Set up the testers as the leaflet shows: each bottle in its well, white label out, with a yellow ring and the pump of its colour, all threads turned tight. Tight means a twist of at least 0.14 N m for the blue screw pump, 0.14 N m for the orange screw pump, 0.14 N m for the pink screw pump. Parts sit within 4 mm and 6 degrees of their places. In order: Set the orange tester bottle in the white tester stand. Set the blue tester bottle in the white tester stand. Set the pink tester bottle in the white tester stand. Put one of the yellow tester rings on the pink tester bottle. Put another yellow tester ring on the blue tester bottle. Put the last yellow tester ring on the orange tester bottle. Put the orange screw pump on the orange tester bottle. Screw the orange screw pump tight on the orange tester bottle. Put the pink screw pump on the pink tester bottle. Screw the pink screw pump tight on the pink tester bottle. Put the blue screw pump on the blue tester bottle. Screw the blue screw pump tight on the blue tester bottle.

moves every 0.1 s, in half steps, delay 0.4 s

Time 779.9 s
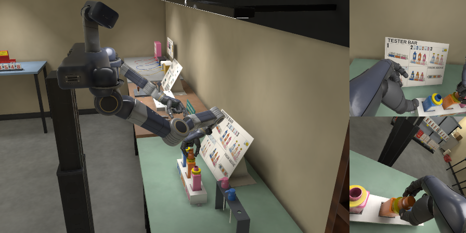C522 R518697596500600500401500514027t515525625i524567626m507567626r490540566l479539559e497640538 L503671660526567430406500466037t515489624i515417625m506457574r490459566l478461559e402596703

R496500497500594500500t505535485i497482493m499483492r500500497l501501498
R496500497500596500500t505533486l501501498
R496500497502596499500t504530488i497484495m499485494r500500497l501501498
R497500499502596499500t504526490i498486495m501487495r500500497l500500498
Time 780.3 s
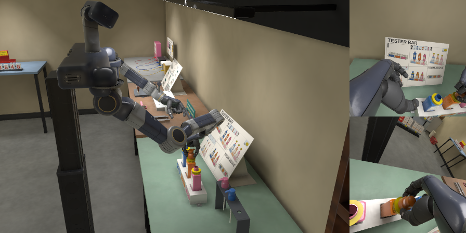C522 R518697595500600500413501549023t515528624i524565625m506565625r490540563l479539557e494647528 L503671660526567430406500466037t515489624i515417625m506457574r490459566l478461559e402596703

R497500499500596500500t503523492i499488496m501489496l500500498
R497500499500596500500t503521493i498489496m500490496r500501498l500500498
R497500499500596500500t503519494i498490497m500491496r500501498l500501498
R497500499500596500500
